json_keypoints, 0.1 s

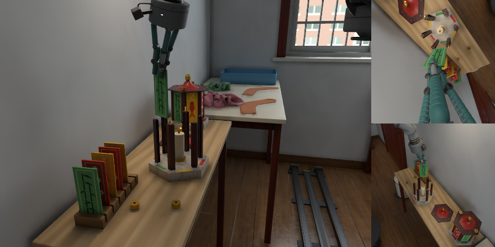R 700 -183 1095, 26 -16 -95, -96 1 -27, 10. Base. Camera 397 611 1214, 26 -91 -31, -96 -27 -1
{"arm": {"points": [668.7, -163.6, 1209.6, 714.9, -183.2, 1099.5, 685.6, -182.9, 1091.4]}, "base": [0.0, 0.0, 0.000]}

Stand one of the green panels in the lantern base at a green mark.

{"arm": {"points": [668.9, -162.4, 1203.6, 713.9, -182.2, 1093.2, 686.4, -181.9, 1085.7]}, "base": [0.0, -0.2, 0.000]}
